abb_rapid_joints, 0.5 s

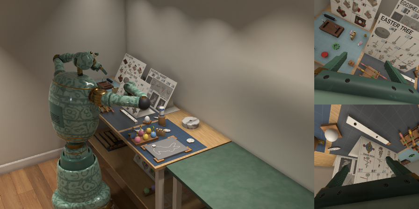R joints 101 67 -88 140 86 -73 -113, 459 -179 186, 50 35 -79, -54 84 4, 110. L joints 125 64 -86 134 111 -105 -76, 479 245 312, 62 -2 -78, -1 -100 2, 110. Torso joints 248. Base. Camera -1268 -2082 1368, 65 62 -43, 69 -72 0
T_ROB_R: MoveAbsJ [100.6,67.2,-87.6,139.7,86.2,-72.8,-113.1], vmax, fine, tool0;
T_ROB_R: g_MoveTo 110.0;
T_ROB_L: MoveAbsJ [124.9,64.2,-86.3,134.4,111.4,-104.6,-76.4], vmax, fine, tool0;
T_ROB_L: g_MoveTo 110.0;
Set_torso [248.3];
Set_base [0.0,0.0,0.0];

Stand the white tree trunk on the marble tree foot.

T_ROB_R: MoveAbsJ [100.6,67.2,-87.7,139.7,86.1,-72.8,-113.0], vmax, fine, tool0;
Set_base [23.7,-57.1,13.0];
